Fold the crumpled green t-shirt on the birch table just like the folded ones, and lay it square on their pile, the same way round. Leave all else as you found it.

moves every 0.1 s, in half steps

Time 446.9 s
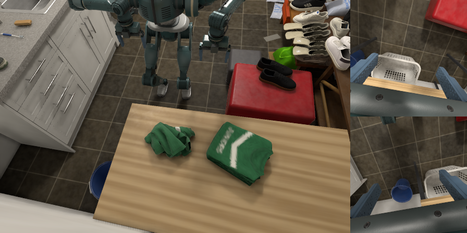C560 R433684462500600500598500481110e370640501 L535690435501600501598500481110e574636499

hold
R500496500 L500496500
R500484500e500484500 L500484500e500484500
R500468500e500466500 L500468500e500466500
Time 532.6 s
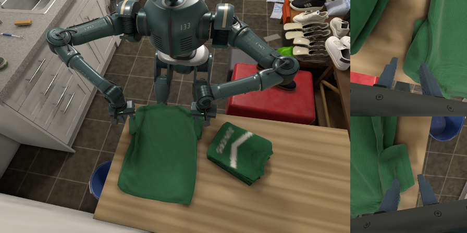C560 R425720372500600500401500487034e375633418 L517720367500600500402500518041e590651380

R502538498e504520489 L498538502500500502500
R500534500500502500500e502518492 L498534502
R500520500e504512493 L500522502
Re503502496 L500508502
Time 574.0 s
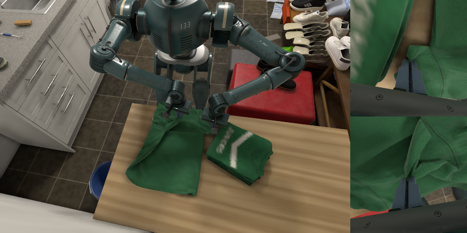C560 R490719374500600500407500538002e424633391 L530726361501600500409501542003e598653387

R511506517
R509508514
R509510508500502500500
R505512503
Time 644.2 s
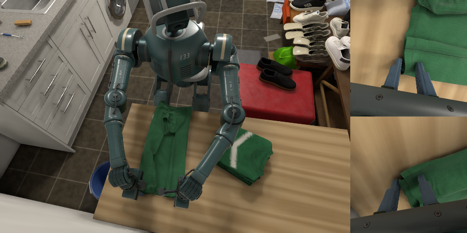C560 R448728291515599497518500598034e428669366 L486729285474596505518499598024e542672344

L500502498500500500503
hold
R501510496500500502503 L500504498
R501510496500500502497 L500504500500500500491
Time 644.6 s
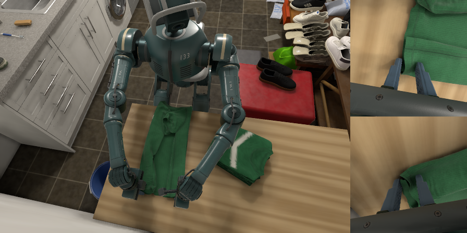C560 R448728291514599497518500598028e428669366 L486729285474596505518499598027e542672344

L500502500500500500490
L500504498500500500494
L498504498500500500504
hold
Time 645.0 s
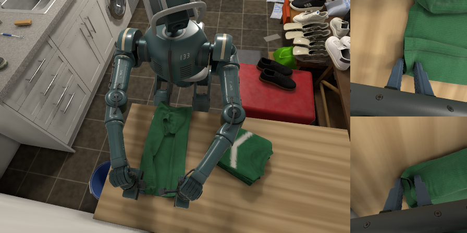C560 R448728291514599497518500598022e428670366 L486729285474596505518500598021e542672344

hold
R500510498498500500492 L500504498500500500492
hold
hold
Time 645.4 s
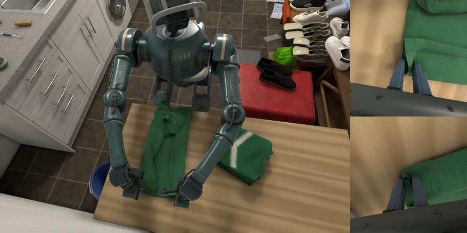C560 R448728291514599497518500598015e427669366 L486729285474596505518500598013e542672344

L500504500500500500503
R498510498500500500495 L498504500500500500497
hold
hold
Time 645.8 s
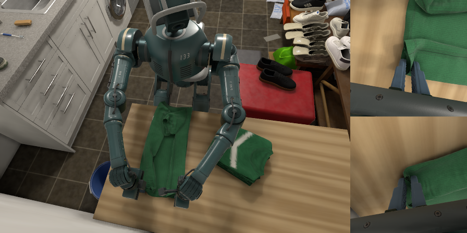C560 R448728291514599497519500598010e427669366 L486729285474596505518500598011e542672344

L500504498
R498510498500500500496 L500504498500500500496
hold
R500510498
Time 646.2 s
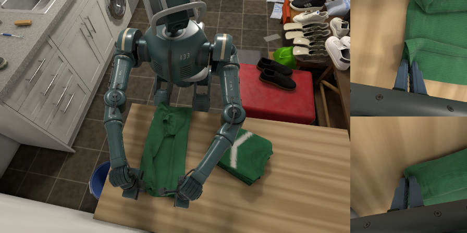C560 R448728291514599497519500598006e427669366 L486729285474596505518500598006e542672344

hold
hold
R500510498500500500490
hold
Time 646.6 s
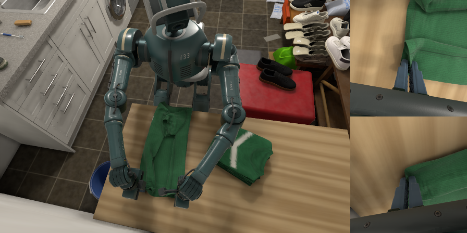C560 R448728291514599497519500598004e428669366 L486729285474596505518500598006e542672344

hold
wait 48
R499484504 L499476504
R500460510498498500500 L500450508498500500500
R501448516494498501500 L503442517494500501500
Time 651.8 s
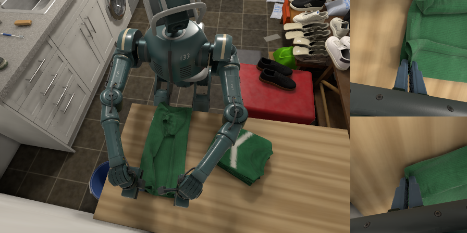C560 R448724292514599497518501598004e423666367 L486724286474597505518500598005e545669344

R503448523490500500500 L503448523489500502500
R503454527487500501500 L505454524487500503500
R503456527487500501500 L505456524487500503500
R505456527489500502500 L503454525487500503500
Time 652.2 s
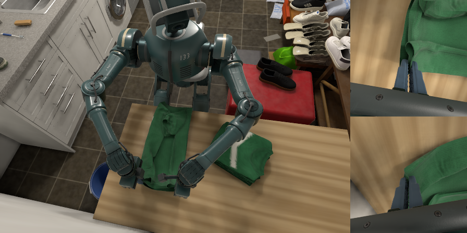C560 R448714297513598488518510598004e408655371 L487713291472596496518510598005e557664345

R503458523489500502500 L503460523489500502500
R501474515 L503474515494500501500
R501492504498500500500
hold
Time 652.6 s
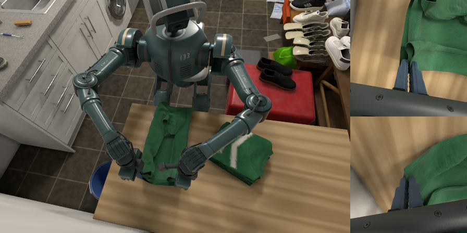C560 R449708300512598483518515597004e403651374 L487707295471595490518515597005e562661347

hold
hold
hold
R501482515488498500500 L502484511489502504500
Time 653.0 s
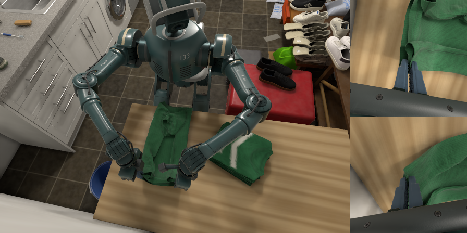C560 R449708301512598482518516597004e403651374 L487707295471595490518516597005e562661347

R503464527476498499500 L503466523478502508500
R503452533472498498500 L506454532476502509500
R503456533474498499500 L504456531476502509500
R502458531474498499500 L504460529476502509500
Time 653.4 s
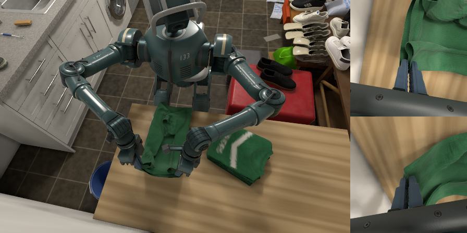C560 R450698308513592462516536592004e392643382 L488697301464589473518535592005e573658351

R502458529476498497500 L503460527478502510500
R502474519486498497500 L503474517486500507500
hold
L500502498
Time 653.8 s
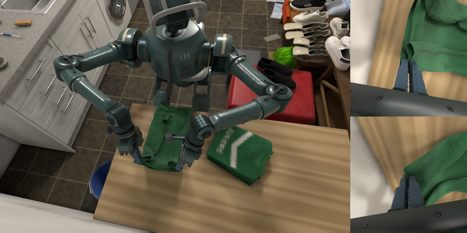C560 R450693311515588454516543589004e387640387 L489693304460585465516544588005e579656354

R500500500
hold
B495500500
B484500500
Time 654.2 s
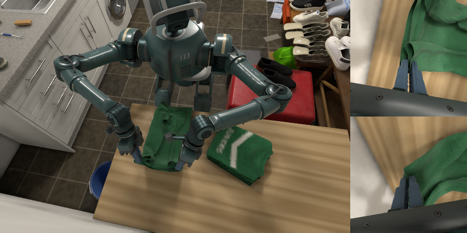C560 R450693312515588455516543589004e388640388 L489693305460585466516543589005e579656354

R500498502498500502500 B471499500
B459499500
B450498500
B443498500
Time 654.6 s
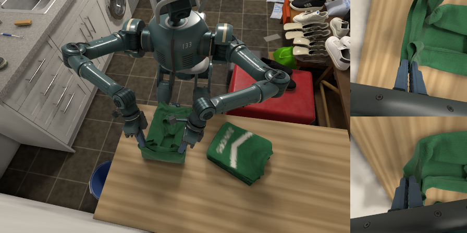C560 R453693328515588454516544589004e390640405 L491693321460585466516543589005e582657371

B439498501
B438499501
B440499500
B444499500
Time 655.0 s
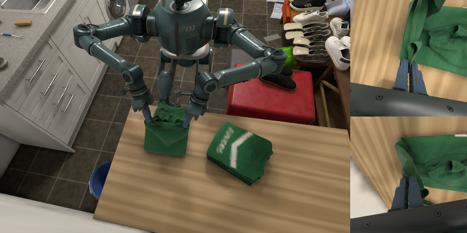C560 R458693358515587454516544588004e395640431 L497693351460585466516543589005e586657398

B452498500
B463499500
B474499500
B486500500
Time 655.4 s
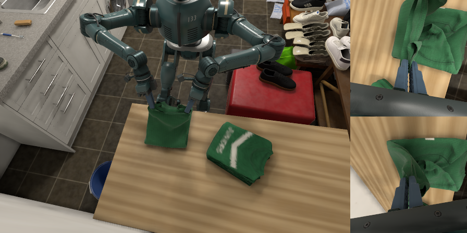C560 R460693373515587454515544588004e398640449 L499693367460585465516544589005e589657415

hold
hold
hold
hold
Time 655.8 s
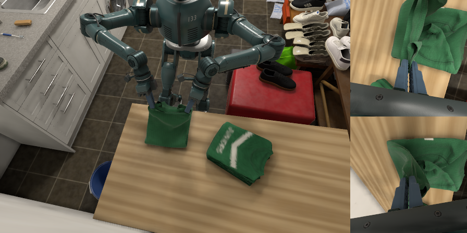C560 R460693373515588454516544588004e398640449 L499693366460585466516543589005e589657416

hold
hold
hold
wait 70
R501522525492498498500 L503522523491502504500
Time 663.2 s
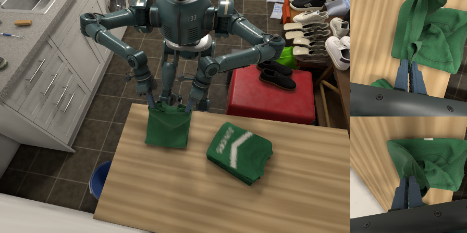C560 R461693373515588454515544588004e398640450 L499693366460585466516543589005e589657416

R504544550482498496500 L507544546484502507500
R506550560478498496500 L506550558482502509500
R508550559482496496500e456552517 L505550556482504510500
R507546546486496497500e452606504 L503546544486504507500
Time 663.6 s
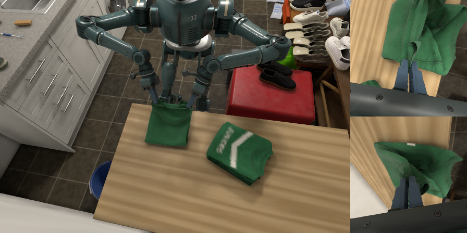C560 R462705387518579442514556581004e389646454 L501705379453576455515557581005e599663421

R502538529488498498500e461622502 L502540529491502504500
R499534524488498498500e472610508 L501538525491502504500
R501534525488498498500e481596512 L503538525491504504500e509510508
R501536525488498498500e484584519 L503538525491502504500e516524510
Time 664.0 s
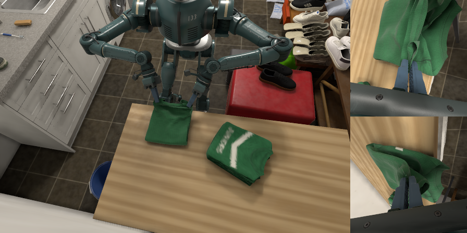C560 R463713392521574436514563577004e383670456 L501713385450571451514563576005e603667423

R501538525490498500500e490578520 L503536523491502504500e514540509
R503536525490498500500e494568521 L503536523493502505500e514536511
R503532525490498498500e495558524 L503534523493502505500e512526513
R501522516494498499500 L501522515495502503500
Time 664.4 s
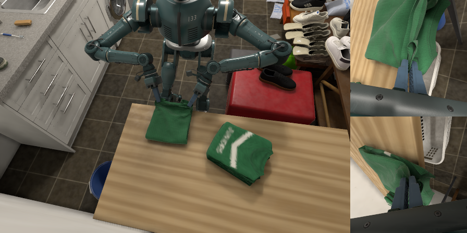C560 R463720398522569431514568572004e381685461 L502720390446566448513568573005e606674426

L501506504
hold
hold
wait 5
L498500500498500500500
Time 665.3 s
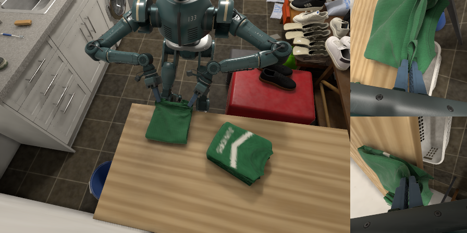C560 R463721398522569431513568572004e380686462 L502720390446566448513568572005e606675426

hold
hold
R502502502500500500510 L502504502500500500505
R501506504500500500514 L501506504500500500513
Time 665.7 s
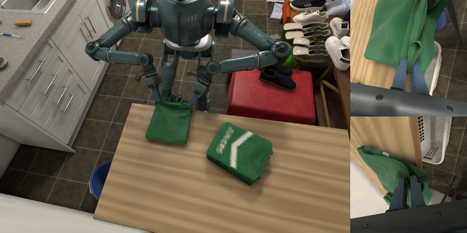C560 R463721398522569431513568572013e381686462 L502721391446566447513568572014e606675426

R501508506 L501508506
R501508504498500500504e501518506 L501508506500500500504
R501506504e503518505 L501506504
R501500504500500500505e504516503 L501502504500500500505
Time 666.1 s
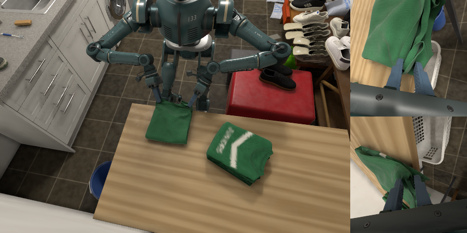C560 R463722399522568431513568572026e381689463 L502722392446566447513568572026e606676426

R500492508e501512504 L504494509
R501488515500500500505e501510504 L505486513500500500505
R501486516e501508504 L505484515
R499488514500500500512e501508504 L503486513500500500512
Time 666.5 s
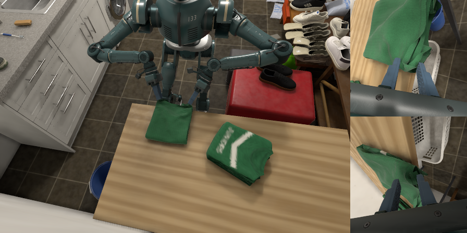C560 R464720402522569431513568572036e381692464 L503720395446566447513568572036e607675427

Re501510504 L502494509
R500500500500500500515 L500500500500500500515
R499504496e508514502 L499504496
R499504496500500500514e505520505 L499506496500500500514
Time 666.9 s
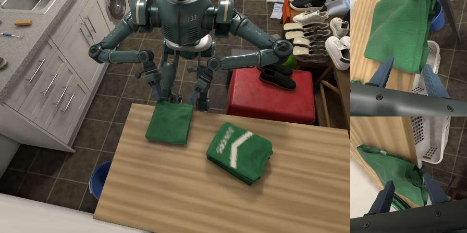C560 R463720402522569431513568572060e381694464 L503720395446566447513568572060e607675428

R499504496e505520505
R499504496500500500514e505520505 L500504498500500500514
R501504496e506516501 L500504498
R501504496500502500515e506514501 L499504496500500500515
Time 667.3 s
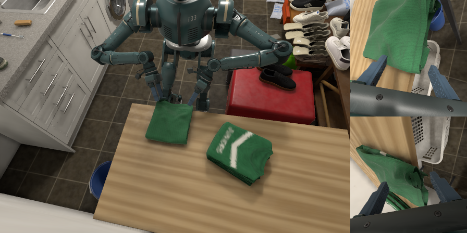C560 R463721402522569431513568572082e382698465 L503721394446566447513568572083e607675428

R499504496e505516503 L499504496
R499504496e503514505 L498504498
Re502510502 L500504500
hold
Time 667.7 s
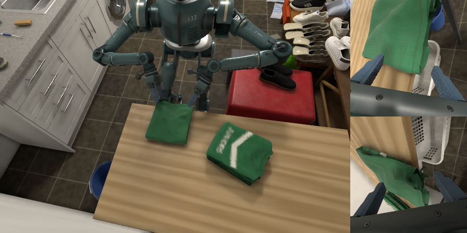C560 R463721401522569431513568572090e383701466 L503721394446566447513568572091e607676427

R500500500
hold
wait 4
R502516498e507520507 L498514500
R507530497e512538513 L494528499
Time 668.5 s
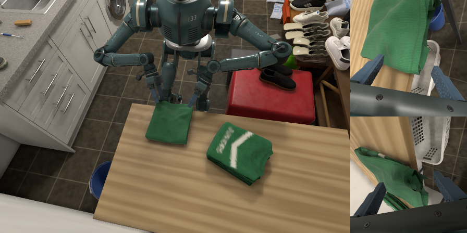C560 R464724401522569431513568572090e384703466 L502723394446566447513568572091e607676427

R507534497500498500500e512532513 L492534498
R507532497 L494534501
R502526498 L496526499
R500518498e506518509 L500518498
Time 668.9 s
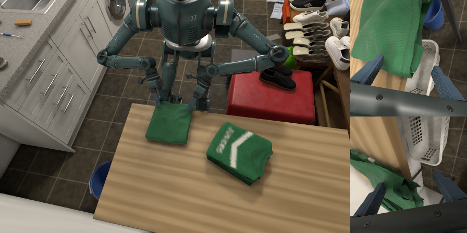C560 R465730400522569431513568572090e386708469 L501730393446566447513568572091e605680426

R499514496e508522512 L500514498
R501516496e508520510 L501516496
R500516498 L499516496
R498514498 L498514498
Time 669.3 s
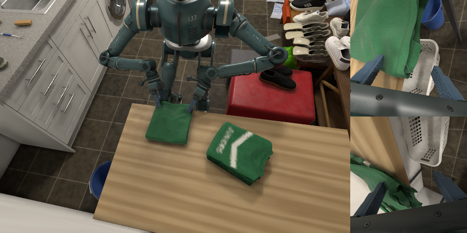C560 R465733400523569431513568572090e387712471 L501733393446566447513568572091e605682426

R498508498 L500508498
hold
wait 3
R500502500 L500502502
R500504502 L500504502500498498500
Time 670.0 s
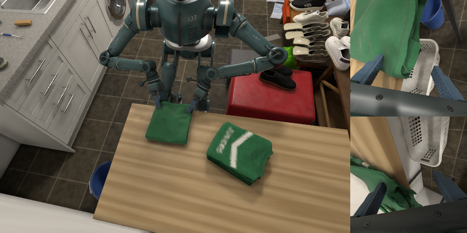C560 R465734399523569431513568572090e387712471 L501734393446566447513569572091e605683427

R500506502500502500500 L500506502
L500506502
hold
R500502500 L500502500502500500500
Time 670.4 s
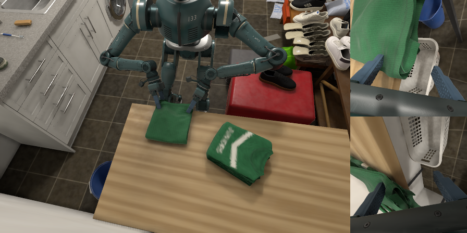C560 R465735400522569431513568572090e388713471 L501735393447566447513568572091e604683426

hold
L500502500
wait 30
R502502502 L500504500
R501502504500500498500 L502508502500502500500
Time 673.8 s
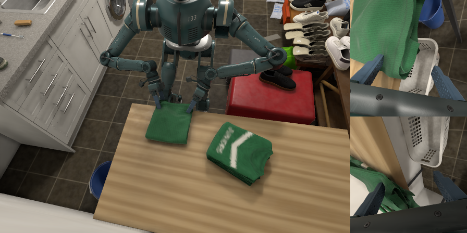C560 R465735400522569431513568572090e388713472 L501735393447566447513568572091e604684426

R501502506 L501506504
R500502508 L502504509502500500500
R502502509 L502506511
R502500509 L502504511
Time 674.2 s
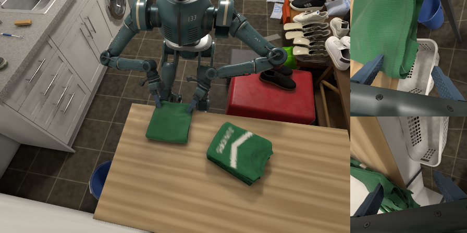C560 R465735401523569431514568572090e387713473 L501735394446565447513569572091e605684427

R502500509 L502504511
R500500508e502510509 L502504511
R500500508e506516511 L502504511
R502500509e506516509 L502504509
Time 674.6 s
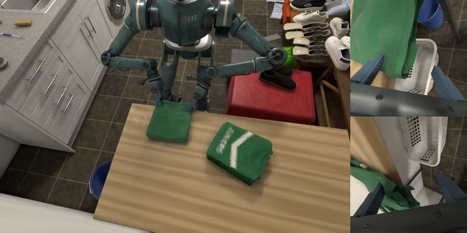C560 R465735403523569431514568572090e388715474 L502735396446565447513569571091e605685428

L503504507
hold
hold
hold
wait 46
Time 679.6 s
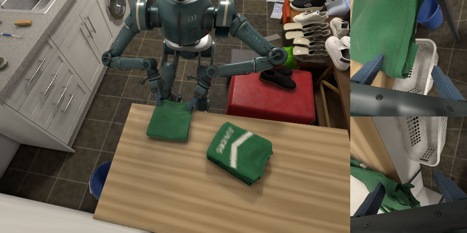C560 R465735404523569431514568572090e388716475 L502735397446565447513569572091e606685428

R499494496 L500496498
R499486494500500502504 L499488496502500498503
R500482492 L497484493
R498484491 L498484489502500500500e497480493
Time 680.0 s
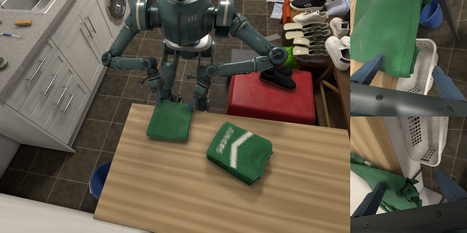C560 R465732403522569431513568572094e389716473 L502733396446566448513568572094e605683427

R496488481 L496488479
R494494468 L494494468
R494498462 L493498464
R495498466500498500489 L495498466500500500490
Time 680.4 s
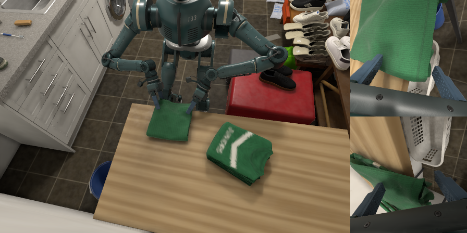C560 R464731397522569431513568572094e389715470 L501732390446567448513567573094e604681425

R498496481 L496496481
R499496496500500500481 L499494496500500500485
R499494504 L501494504
R501494504500500500490 L501494504500500500490
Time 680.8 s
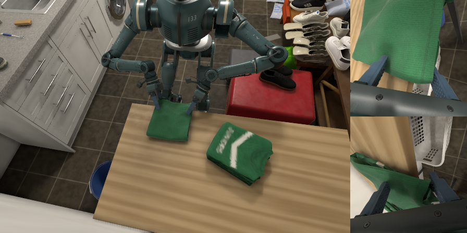C560 R464730395522569431513568572070e390714469 L500730388446567448513567573071e603680425

R501494504 L502494502
R501494504500500500490 L501494504500500500490
R499494504500500500490 L501494504500500500490
R499494504500500500490 L499494504500500500490
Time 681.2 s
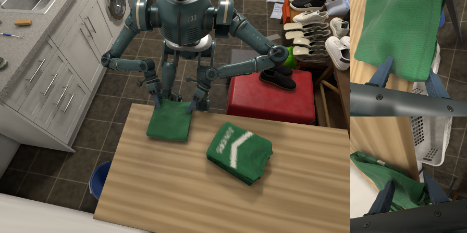C560 R464729396523569431513568572051e390714469 L501729389446567448513567573052e604679425

R501494504500500500490 L499494504498500500490
R502496502500500500490 L499494504500500500490
R502496502500500500494 L502494502500500500500
R499494504500500500493 L502494502500500500493
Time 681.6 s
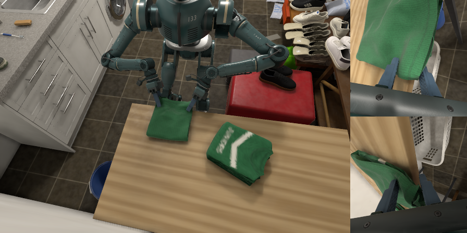C560 R464727396523569431513568572038e390713469 L501728390446566448513568573033e604679425

R501494504500500500490 L501494504
R502494502500500500490 L501494504500500500490
R502496502 L499496504500500500490
R499498504500500500490 L500498502500500500490
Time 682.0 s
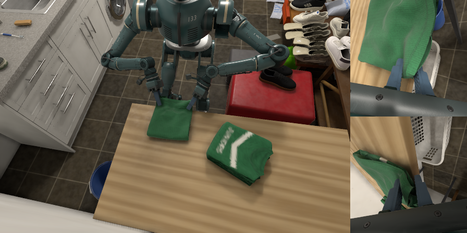C560 R464726397523569431513568572019e390713468 L501727391446566448513568573017e604678425

R499498504e496494501 L500500502
R500498502500500500497e496494499 L502500502
Re498498500
hold
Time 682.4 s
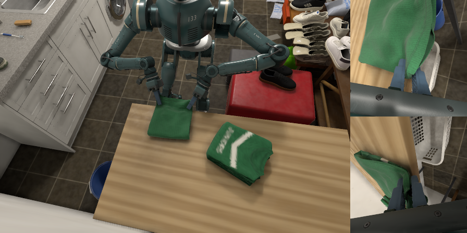C560 R464726398523569431513568572012e389712469 L501727391446566448513568572014e605678425

R500500500500500500494 L500500502500500500493
R500500500500500500494 L500500502500500500493
hold
L500500500500500500495
L500500500500500500495
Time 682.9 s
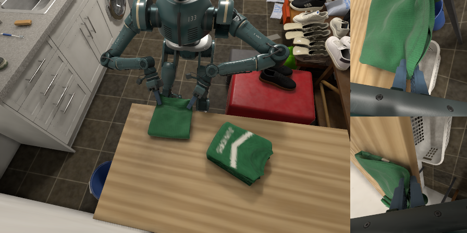C560 R464726398523569431513568572008e389712469 L501726391446566448513568572009e605678426

hold
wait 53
R500496500 L500498500
R500486500e500486500 L500488500e498480498
R500472500e500470500 L500472500e498464498
